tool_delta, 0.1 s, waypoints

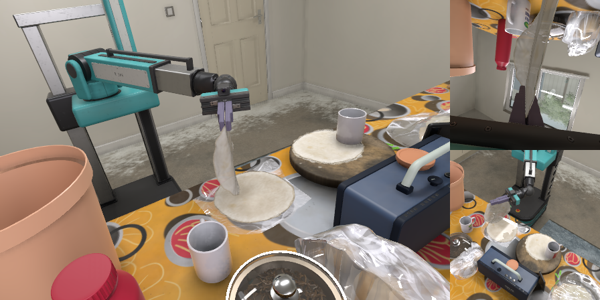R -30 243 540, 0 2 -100, 100 0 0, 2. Camera 1246, -6 50 87, 99 12 0

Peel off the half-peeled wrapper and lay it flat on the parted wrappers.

R502495502496500500499
